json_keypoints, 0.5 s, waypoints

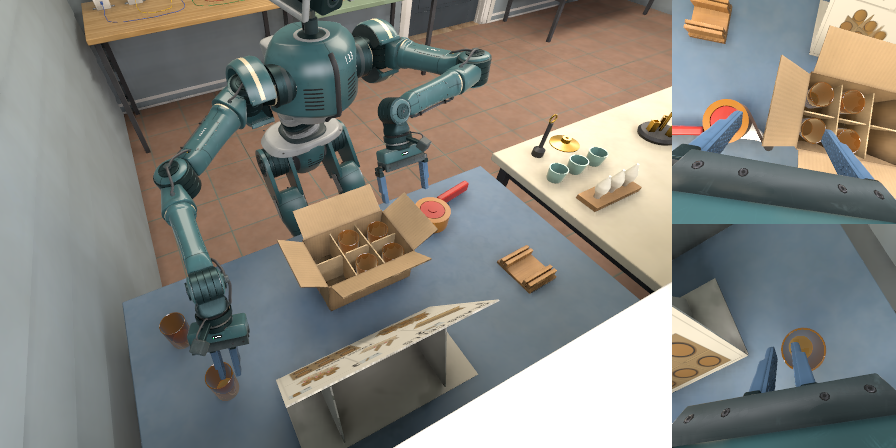R 589 -574 91, 41 -16 -90, -37 -93 0, 21. L 464 0 199, 42 -6 -91, -14 -99 0, 110. Base. Camera 983 -549 891, -57 36 -74, 56 83 -2
{"right": {"points": [540.6, -555.2, 199.2, 596.9, -555.4, 91.3, 581.7, -593.3, 91.1]}, "left": {"points": [413.6, 7.4, 307.6, 454.6, -63.9, 198.7, 472.8, 64.8, 198.8]}, "base": [0.0, 0.0, 0.000]}

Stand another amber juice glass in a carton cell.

{"right": {"points": [541.6, -555.2, 188.4, 593.5, -564.5, 80.2, 586.1, -583.1, 80.1]}, "left": {"points": [413.5, 7.3, 307.6, 454.5, -64.1, 198.7, 472.7, 64.6, 198.9]}, "base": [0.0, -0.1, 0.000]}
